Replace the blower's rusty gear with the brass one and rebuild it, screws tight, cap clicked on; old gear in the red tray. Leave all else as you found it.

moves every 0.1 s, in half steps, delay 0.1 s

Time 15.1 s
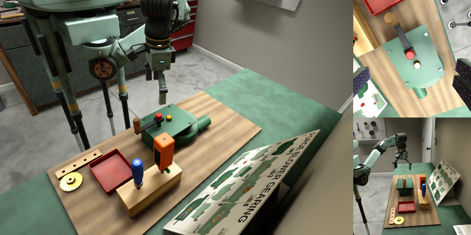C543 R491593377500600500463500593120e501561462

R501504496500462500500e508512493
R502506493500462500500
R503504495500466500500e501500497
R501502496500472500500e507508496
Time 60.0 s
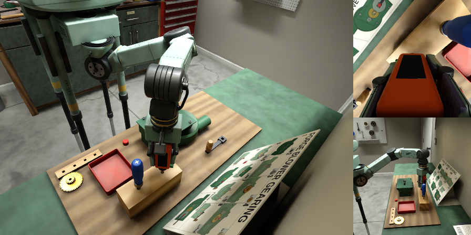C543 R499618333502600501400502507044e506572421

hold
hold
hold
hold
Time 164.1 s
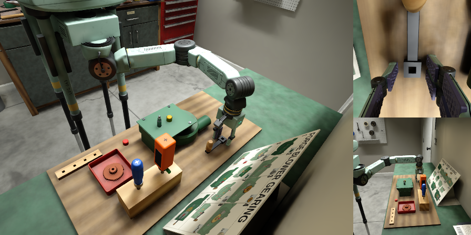C543 R557650384502600502432500573045e515598463

R500500500500500500460
R500500500500500500461
hold
hold
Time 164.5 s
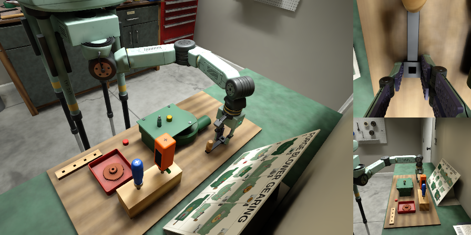C543 R557650384502600502432500573026e515598463

hold
hold
hold
hold
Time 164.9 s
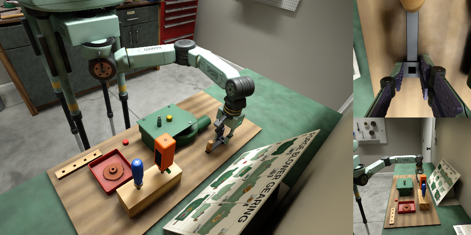C543 R557650384502600502432500573025e515598463

R496472499
R487444498500502500500
R468420497501504502500
R451414496501506502500e487444506
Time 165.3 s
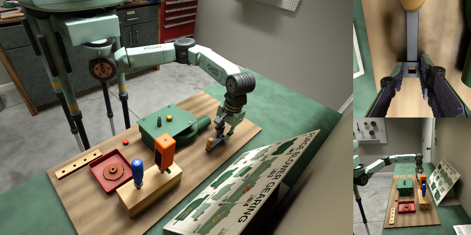C543 R556644383502600502432500573025e515595462

R433418494499506503500e481434514
R420424491499504503500e481440512
R409434491499504503500
R405444490501506502500
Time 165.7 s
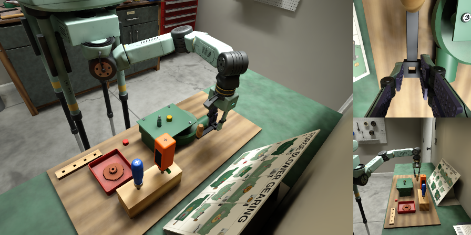C543 R541625382502600501435500576025e510581465

R398452490501506502500
R396456488499506504500
R396464490499506504500
R394468489
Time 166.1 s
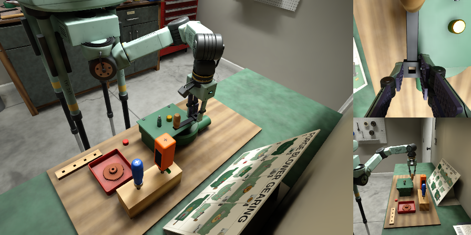C543 R522616380502600501438501578025e508576466

R394474489499504503500e497486490
R400478489499506503500e502492485
R418486492
R444492494501502504500
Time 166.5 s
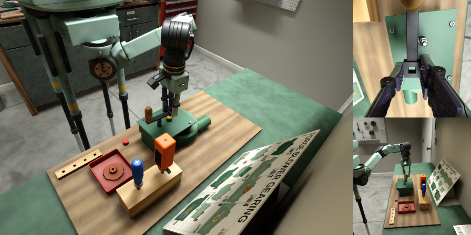C543 R500610378501600500441501581025e507572465

R470496497
hold
hold
R500500500
